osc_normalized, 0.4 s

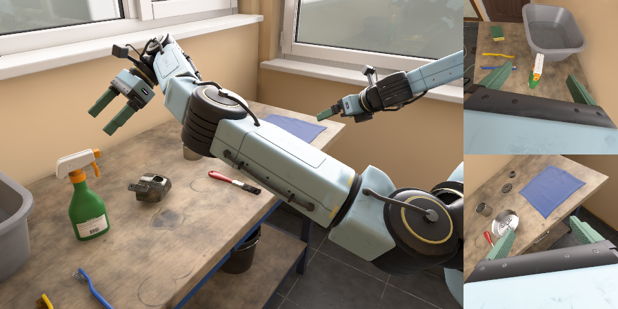R 570 74 197, 75 27 -61, 27 -96 -8, 110. L 431 703 290, -36 73 -58, 90 44 -1, 110. Camera -270 520 580, 86 -13 -50, -15 -99 -1

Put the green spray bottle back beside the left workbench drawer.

[0.000, 0.000, 0.000, 0.000, 0.000, 0.000, -0.99, 0.011, -0.020, 0.047, 0.000, 0.000, 0.000, -1.00]
